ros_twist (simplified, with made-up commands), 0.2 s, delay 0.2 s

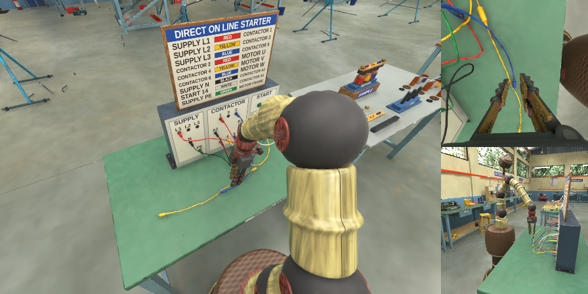R 460 -109 85, 0 16 -99, -100 8 1, 27. Base. Head -25 46. Camera 49 155 803, 62 -30 -72, -43 -90 0

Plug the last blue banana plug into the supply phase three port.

twist: {linear: {x: 0.000, y: 0.000, z: -0.012}, angular: {x: 0.00, y: 0.00, z: 0.00}}
gripper: {position: 0.027}
cmd_vel: {linear: {x: 0.000, y: 0.000}, angular: {z: 0.00}}
head: {pan: 0.00, tilt: 0.00}
